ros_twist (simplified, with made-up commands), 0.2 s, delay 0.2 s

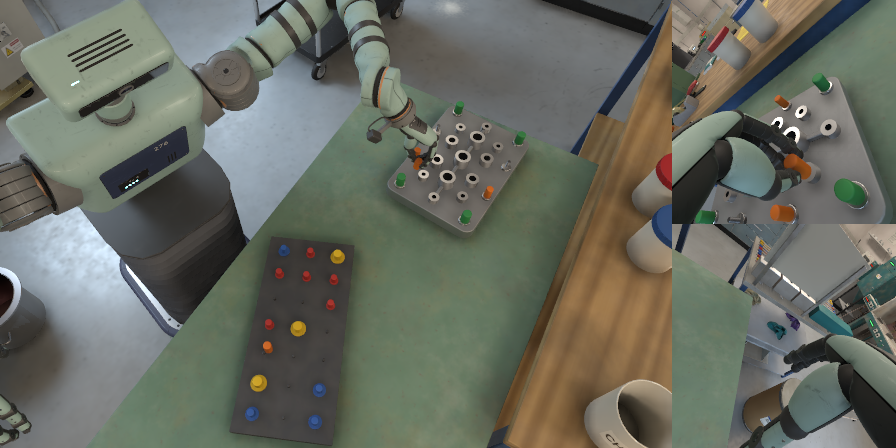R 508 -324 335, 0 0 -100, 98 -21 0, 81, tips 13 -10 103, 18 89 104, 3 90 105. L 496 441 104, 0 -1 -100, -79 -62 0, 0, tips 11 -35 103, 24 -51 106, 5 -43 103. Base. Camera 845 -125 908, -37 35 -86, 68 74 1

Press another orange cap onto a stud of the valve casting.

right_twist: {linear: {x: 0.001, y: 0.002, z: 0.000}, angular: {x: 0.00, y: 0.00, z: 0.00}}
right_gripper: {position: 0.081}
right_thumb: {thumb_x: 0.000, thumb_y: 0.000, thumb_z: 0.000}
right_index: {index_x: 0.000, index_y: 0.000, index_z: 0.000}
right_middle: {middle_x: 0.000, middle_y: 0.000, middle_z: 0.000}
left_twist: {linear: {x: -0.083, y: 0.221, z: -0.004}, angular: {x: -0.02, y: -0.01, z: 0.42}}
left_gripper: {position: 0.000}
left_thumb: {thumb_x: 0.009, thumb_y: -0.003, thumb_z: -0.002}
left_index: {index_x: 0.000, index_y: 0.000, index_z: 0.000}
left_middle: {middle_x: 0.000, middle_y: 0.005, middle_z: 0.000}
cmd_vel: {linear: {x: 0.000, y: 0.000}, angular: {z: 0.00}}
